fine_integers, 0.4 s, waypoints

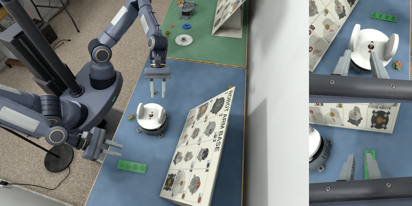R 445 -218 137, 74 28 -62, 35 -94 -1, 22. L 478 70 152, 29 -71 -64, -92 -38 0, 37. Base. Camera 728 -330 813, -31 45 -84, 89 45 -9
44508,-21770,13745,-26482,-4684,-12905,2172,47762,6999,15235,20622,-13796,9657,3700,0,0,0

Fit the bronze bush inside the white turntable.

44532,-21754,13756,-26483,-4732,-12897,2172,41946,14250,11637,21787,-12546,10198,4000,3,68,6
